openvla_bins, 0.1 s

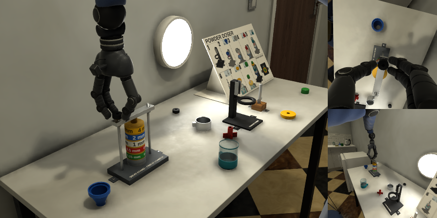R -126 7 961, 2 91 41, -84 -20 50, 29, tips 0 -26 176, 15 25 178, -15 25 178. Base. Camera 604, -2 -91 -41

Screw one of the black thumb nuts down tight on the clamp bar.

128 128 129 127 94 113 51 128 128 128 128 128 128 128 128 128 128 128 128
